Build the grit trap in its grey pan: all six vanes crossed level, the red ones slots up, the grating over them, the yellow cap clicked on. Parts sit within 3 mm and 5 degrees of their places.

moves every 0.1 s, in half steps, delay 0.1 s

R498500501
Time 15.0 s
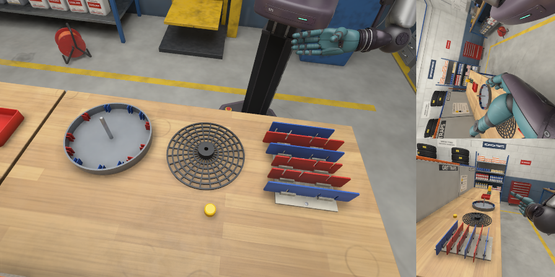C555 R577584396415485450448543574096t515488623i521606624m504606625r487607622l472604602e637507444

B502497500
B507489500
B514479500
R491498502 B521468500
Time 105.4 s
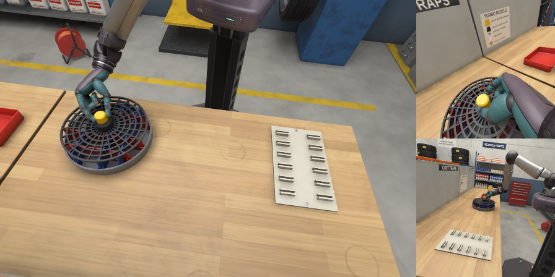C555 R427630358535565433412500453013t516527624i516565625m507545562r490543556l478542551e483528400

R501500502
hold
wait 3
R501498502
hold
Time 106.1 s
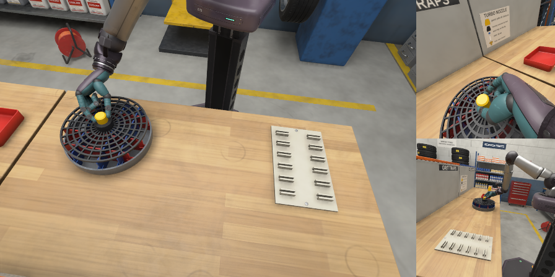C555 R427630358535565433412500453013t516527624i516565625m507545562r490543556l478542551e483529400

hold
Rt502521494i503480493
Rt500499500i500499500
Rt500498500i500502500
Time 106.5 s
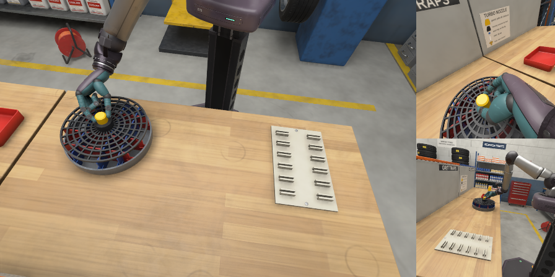C555 R427630358535565433412500453014t516526624i517565625m507545562r490543556l478542551e483529400

Rt500496500i499504500
Rt500493500i500507500m500499503r500499502l500499501
Rt499494500i499507500m500499506r500498505l501497503
Rt499497500i499503500r500499504l501498506
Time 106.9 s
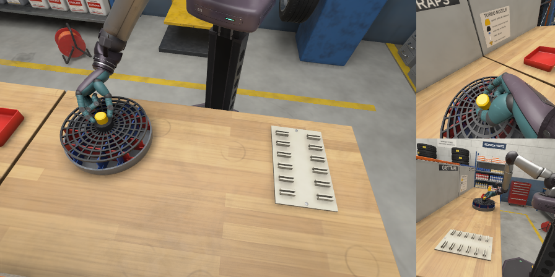C555 R427630358535565433412500453023t516520624i516572626m507545564r490543557l478541551e483529400

Rt499500500m499500506r500498506l501499503
Rm499500505r500499505l500500502
Rm500499505r500499504l500500502
R501490502
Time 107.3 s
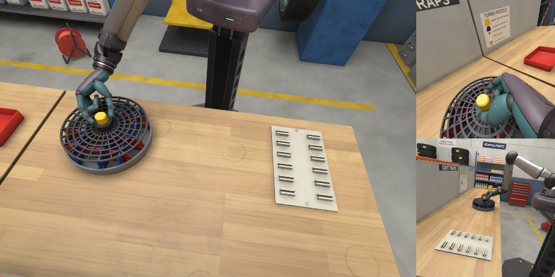C555 R427630358535565433412500453025t515519624i515574625m506544572r490540564l478540556e483529400

R501478502r500500502l500500502
R500466503t500505500i500495500r500500501l501499503e511482504
R500462503
R500468503t500504500i500494500
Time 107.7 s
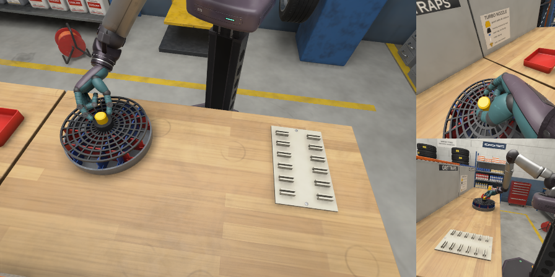C555 R427626358535565433412499453020t515522624i515571626m506543574r490540566l479539559e484526400

Rt500504500i500494500
R501496502t500504500i500494500
Rt500504500i501494500
R501502502t500504500i501494500
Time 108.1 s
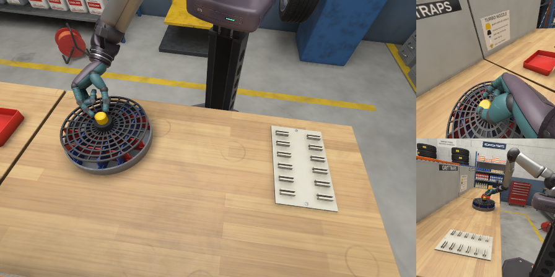C555 R427624358535565433412500453012t515527624i515564626m507543574r490540566l479539560e486524401

R500502503t500504500i501494500
R500502503t500504500i500494500
R501502502t499504500i500494500
R501502502t500504500i501494500
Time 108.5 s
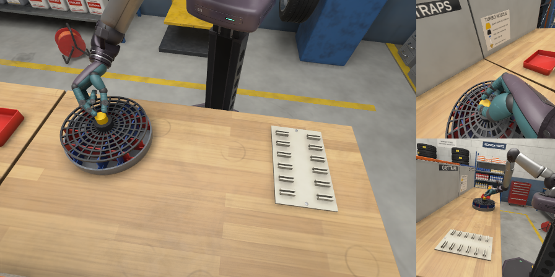C555 R427624358535565433412500453004t515531624i516557626m506543574r490540566l479539560e485524401

R501504502t500505500i501495499
R500508503t500505500
R500518503t500505500
R500526503t500505500
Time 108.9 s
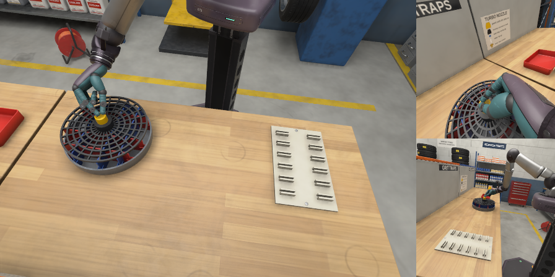C555 R427625358536565433412499453000t516536625i517551625m506543574r490540566l479539560e485525401

R500532503t500510496i501492497m500500499r500500499l500501499
R501538504t501526488i504478489m500500497r500500497l500500498
R501546504503500500500t503541477i507466477l501500497
R502548506t503543474i508465474m500500497r500500497l501500497
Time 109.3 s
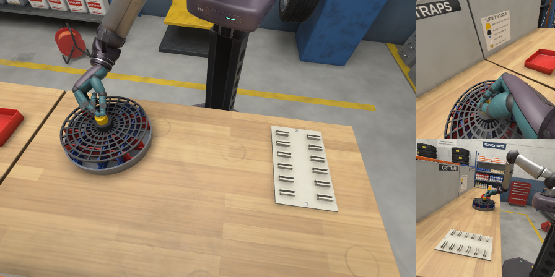C555 R426626357535563431412498453000t520536625i518546623m506543572r490540564l479539558e483527400

Rt501543475i507468476m500500497r500500497
R507546509m500500497r500500497l501500497
Rm500500497r500500497l500500498
Ri507470477m500500497r500500497l500500498
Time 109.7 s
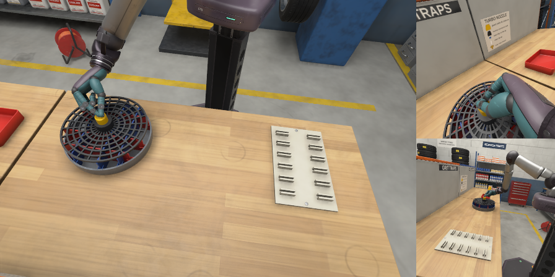C555 R426627356535562430412497453000t522536625i519543622m507543569r490540561l479539555e482528400

Rm500500497r500501497l500501498
R509534511m500500497
R509514511m500501498l500501499e513498495
R507490512t500538479i505474482
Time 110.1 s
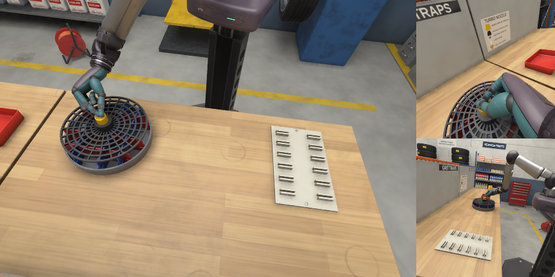C555 R426627357535562430412497453000t522537625i518543622m507543564r490541558l479540552e482528400

R504466515t496517492i501495496m500500504r500500503l500500502
R490446533t493489499i498522502m500501507r500499504l500499506
R473432559t493478501i497529502m500501508r500499507l500499505
R460440582i497526502m500500506e476462531
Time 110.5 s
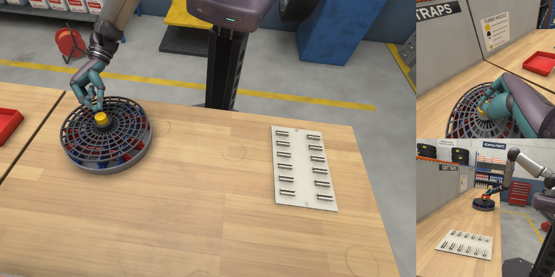C555 R425621360535565432412499453000t518535623i517556624m507544569r491540561l479539556e485523402

R455448589t498487501m500500502r499501503l500500502e471472531
R459460578m500499501r500500502
R470472559m500499501r500500501
R483482536l501500501
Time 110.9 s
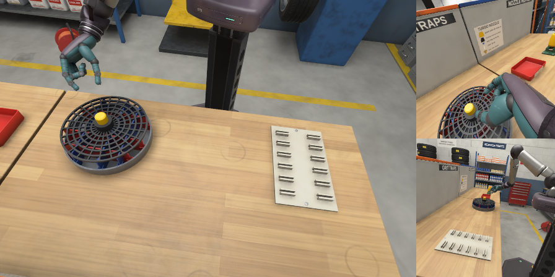C555 R418612375535565432412499453028t515517625i515576625m507544573r490540566l478539559e480517408

R494490518
hold
hold
hold
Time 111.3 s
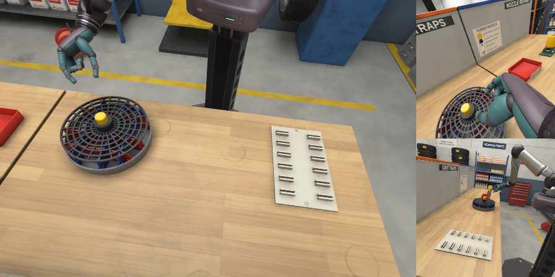C555 R416610378535565433412499453028t515517625i515576625m507543574r490540566l479539560e478515410

hold
hold
hold
hold
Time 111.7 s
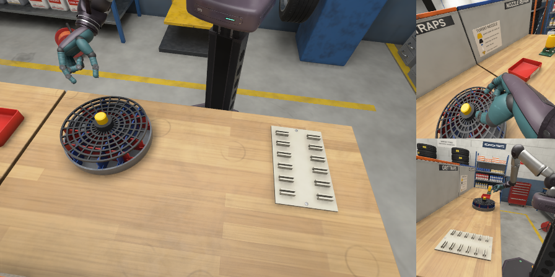C555 R416610378535565432412499453028t515517625i515576625m507543574r490540566l479539560e478515410

hold
hold
hold
hold
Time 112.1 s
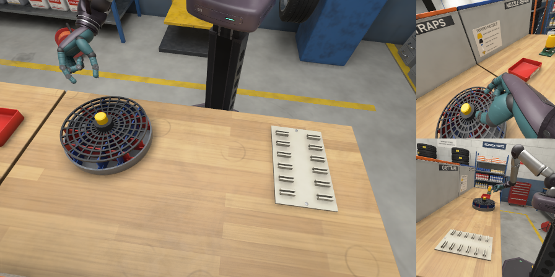C555 R416610378535565432412499453028t515517625i515576625m507543574r490540566l479539560e478515410

done
